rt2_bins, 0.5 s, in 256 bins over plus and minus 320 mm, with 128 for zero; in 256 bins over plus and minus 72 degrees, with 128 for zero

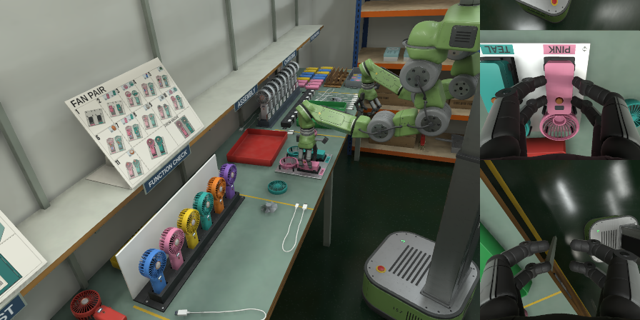R 481 -265 80, -1 -11 -99, -99 14 0, 28, tips 18 -22 130, 18 22 130, -18 22 131, -18 -21 130. L 472 284 49, -2 -1 -100, -31 95 0, 36, tips 18 25 145, 18 -28 146, -18 -27 145, -18 26 145. Base. Camera -336 1401 913, 64 -57 -51, -70 -70 -10

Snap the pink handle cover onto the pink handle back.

0 128 128 128 128 128 128 199 128 128 128 128 128 128 128 128 128 128 128 128 129 128 127 128 126 128 167 128 138 131 128 115 133 128 115 133 128 141 133 128 128 128
